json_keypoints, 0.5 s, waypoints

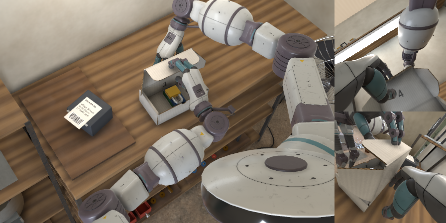R 714 -424 927, -9 -1 -100, -8 100 0, 71, tips 22 12 153, 30 103 155, 6 104 154. L 615 -362 1047, 87 -15 -47, -46 9 -88, 37, tips 21 -30 153, 30 -88 154, 6 -87 154. Base. Camera 26 310 2158, 37 -40 -84, -68 -74 5
{"right": {"points": [724.2, -423.2, 1046.5, 717.2, -469.3, 927.0, 710.0, -378.9, 926.9], "thumb": [21.6, 12.4, 153.0], "index": [30.3, 103.3, 154.6], "middle": [5.7, 103.6, 154.4]}, "left": {"points": [511.2, -344.4, 1103.6, 602.2, -359.8, 1021.8, 628.6, -364.9, 1071.9], "thumb": [21.2, -30.0, 153.1], "index": [29.6, -87.6, 154.2], "middle": [5.7, -87.1, 154.3]}, "base": [0.0, 0.0, 0.000]}

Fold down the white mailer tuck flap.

{"right": {"points": [724.6, -423.7, 1045.9, 717.6, -469.6, 926.3, 710.5, -379.5, 926.3], "thumb": [21.7, 12.6, 152.8], "index": [29.4, 102.8, 154.7], "middle": [5.4, 104.2, 154.8]}, "left": {"points": [543.7, -349.5, 1063.1, 633.0, -364.7, 979.8, 659.8, -369.8, 1027.6], "thumb": [21.2, -30.0, 153.2], "index": [29.9, -85.2, 154.6], "middle": [5.8, -85.9, 154.3]}, "base": [0.1, 0.0, 0.000]}
